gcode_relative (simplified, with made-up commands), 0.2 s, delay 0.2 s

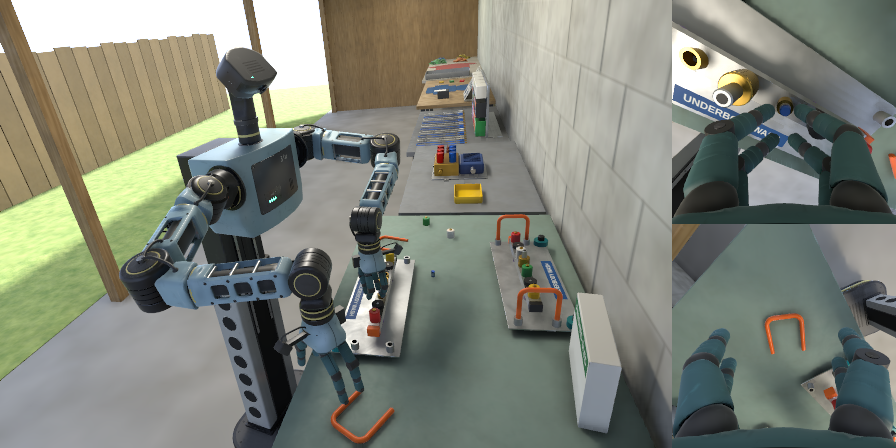R 459 -417 1020, 0 1 -100, -91 42 0, 112, tips 18 -65 131, 19 65 131, -19 65 131, -19 -65 131. L 392 -30 929, 0 0 -100, 65 -76 0, 19, tips 19 18 131, 19 -17 131, -19 -13 130, -19 12 130. Base. Camera 797 -918 1607, -44 79 -43, 89 43 -12

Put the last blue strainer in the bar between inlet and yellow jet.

T2 G91 G1 X2.2 Y6.5 Z36.3 A0.0 B0.0 C0.0 S20.0
T2 M100 (middle) 0.0 -2.0 0.5
